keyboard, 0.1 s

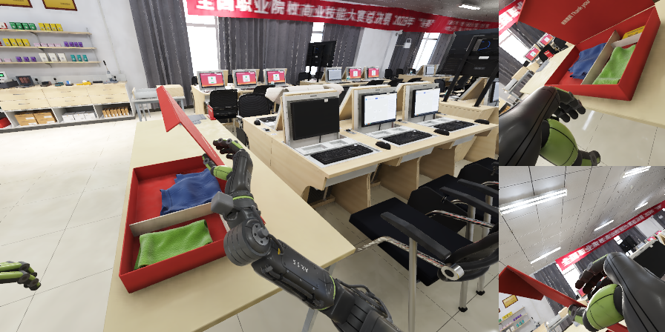R -86 196 412, -73 -10 67, 62 -51 60, 24, tips 15 27 124, 21 66 125, 4 67 125, -13 67 121, -27 69 109. L -437 398 176, 6 97 25, -27 26 -93, 59, tips 15 -10 125, 21 -84 126, 4 -84 125, -12 -85 121, -27 -87 109. Base. Head -9 30. Camera 550, 0 50 87, 100 0 0

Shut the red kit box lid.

R> a8 f5 s4 i1 l2 x1
